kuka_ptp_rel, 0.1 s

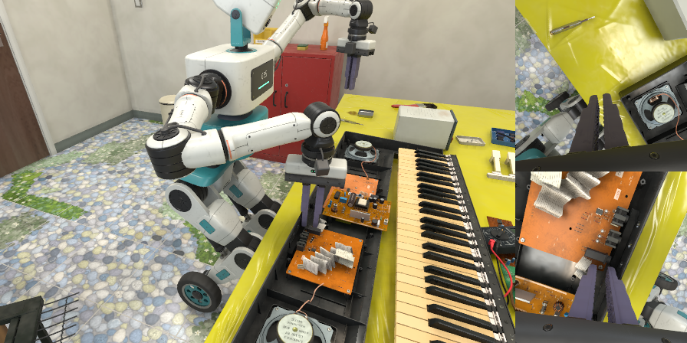R joints 75 73 -67 110 -92 99 118, 408 -373 36, 0 0 -100, -99 -15 0, 15. L joints -26 134 44 105 129 -88 106, 400 270 207, 0 0 -100, 91 -42 0, 8. Torso joints 195. Base. Camera 506 -974 516, -32 81 -50, 93 36 0

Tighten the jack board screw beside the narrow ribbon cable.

R: PTP_REL {A1 -0.31, A2 0.36, A3 0.26, A4 0.36, A5 -0.08, A6 -0.12, A7 -9.87}
R: GRIP(11.3)
L: GRIP(8.8)
